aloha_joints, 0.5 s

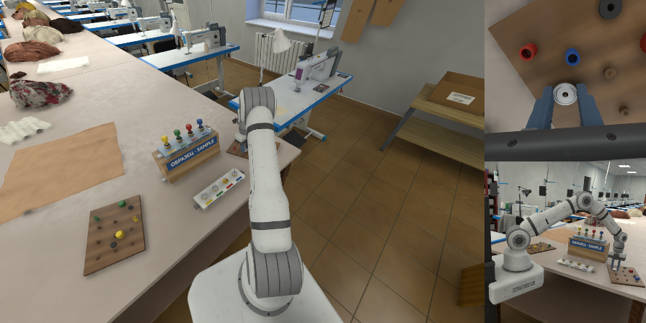R joints 23 54 77 0 49 -40, 659 -251 32, 0 0 -100, 30 -95 0, 27. Torso joints 488. Base. Camera -5 113 730, 61 -32 -73, -46 -89 0
[0.396, 0.947, 1.346, -0.004, 0.851, -0.697, 0.25, 0.488, 0.000, 0.000, 0.000]

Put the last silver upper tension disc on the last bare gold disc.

[0.366, 0.797, 1.498, -0.004, 0.849, -0.667, 0.14, 0.488, 0.000, 0.000, 0.000]
